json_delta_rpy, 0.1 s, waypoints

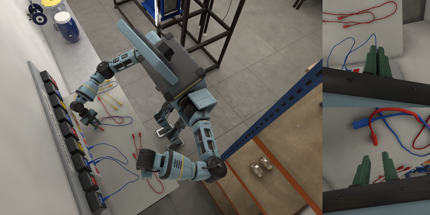R 569 -121 850, -25 46 -85, -89 -46 2, 24. L 428 382 1140, 7 -4 -100, 43 91 0, 3. Base. Camera 452 580 2128, -24 -41 -88, -86 51 -1

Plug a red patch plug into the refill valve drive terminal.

{"right": {"position": {"x": 13.5, "y": -6.6, "z": -13.4}, "rotation": {"roll": -0.1, "pitch": -1.0, "yaw": 0.2}}, "left": {"position": {"x": -0.1, "y": 0.0, "z": 0.3}, "rotation": {"roll": -0.3, "pitch": -0.1, "yaw": 0.1}, "grip": 0.06}, "base": {"forward": -0.1, "left": 0.1, "turn_left": 0.0}}
